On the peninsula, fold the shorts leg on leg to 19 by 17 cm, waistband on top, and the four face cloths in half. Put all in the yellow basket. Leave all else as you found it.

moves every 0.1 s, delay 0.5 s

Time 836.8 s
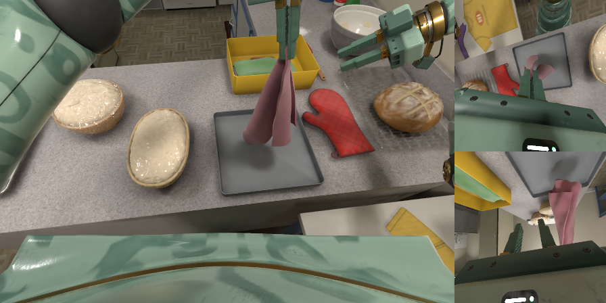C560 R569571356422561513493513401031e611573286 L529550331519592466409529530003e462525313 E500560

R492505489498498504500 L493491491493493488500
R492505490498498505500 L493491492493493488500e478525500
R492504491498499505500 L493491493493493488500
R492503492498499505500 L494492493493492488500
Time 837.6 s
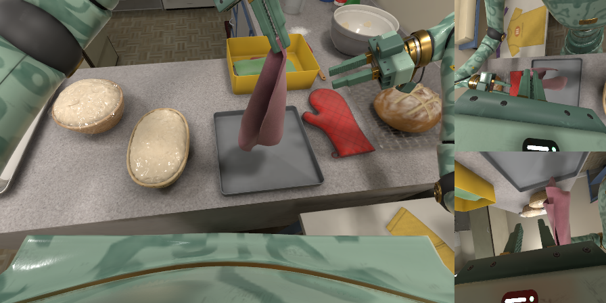C560 R564576347413550506496505400031e611581279 L524542323553573457419559501003e441536315 E500560

R498500497499500502500 L498497498497497495500
R498501498499500502500 L498498497498498497500
R498501498 L498498498499498497500
R498500498 L499498498499498497500
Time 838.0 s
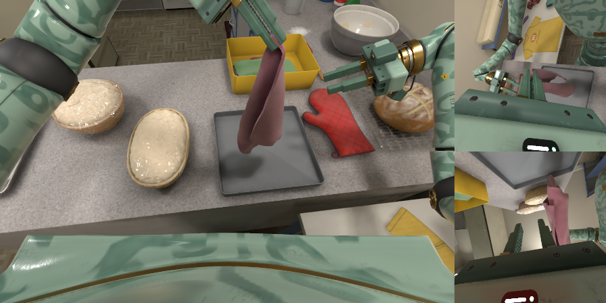C560 R561578345410544503498502400031e610583277 L522539321569559457431571486003e433546314 E500560

R498499499500500501500 L499498499498499498500
hold
R500500499 L500499499500500499500
hold
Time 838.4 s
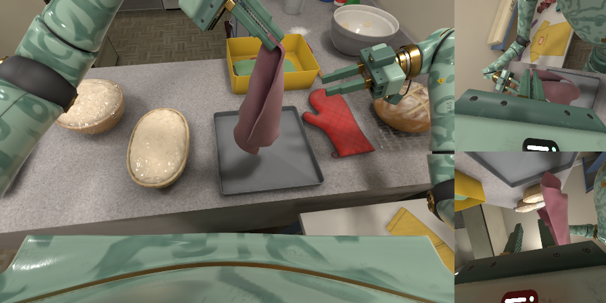C560 R560578344409541501498500400031e609585276 L521538320575552459437575481003e430552312 E500560

hold
hold
hold
hold
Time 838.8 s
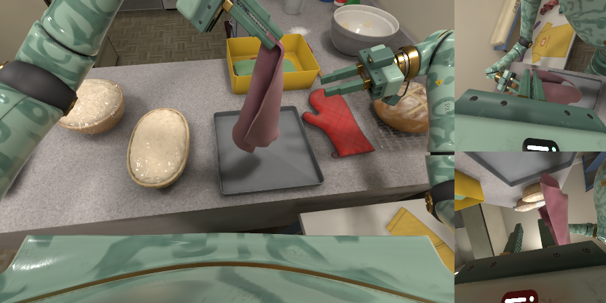C560 R559578344409540501498500400031e609585276 L521538320576550459439576478003e429553311 E500560

hold
hold
hold
hold
